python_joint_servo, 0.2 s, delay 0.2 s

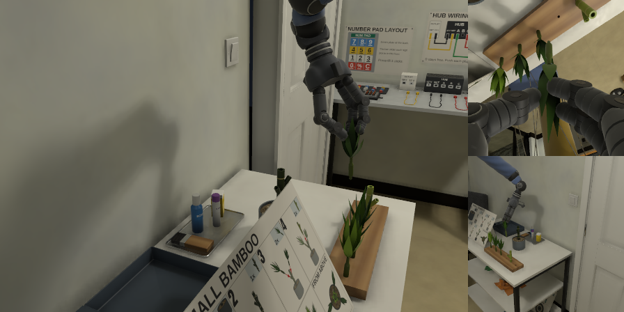R joints -20 135 -37 91 -51 64 -110, 395 -826 312, -32 35 -88, -91 -36 18, 10, tips 0 -16 175, 15 10 175, -15 22 178. Torso joints 686. Base. Camera 733 18 613, -8 -92 -39, -100 9 -1
arm.servo_j([-0.341, 2.356, -0.638, 1.593, -0.896, 1.124, -1.922])
arm.gripper.move(0.010)
arm.move_thumb(0.000, -0.016, 0.175)
arm.move_index(0.015, 0.010, 0.175)
arm.move_middle(-0.015, 0.022, 0.178)
torso.move(0.686)
base.move(0.000, 0.000, 0.000)

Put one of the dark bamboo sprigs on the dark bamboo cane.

arm.servo_j([-0.311, 2.302, -0.394, 1.591, -1.053, 0.963, -1.329])
arm.gripper.move(0.000)
arm.move_thumb(0.000, 0.010, 0.162)
arm.move_index(0.015, -0.006, 0.168)
arm.move_middle(-0.015, -0.004, 0.167)
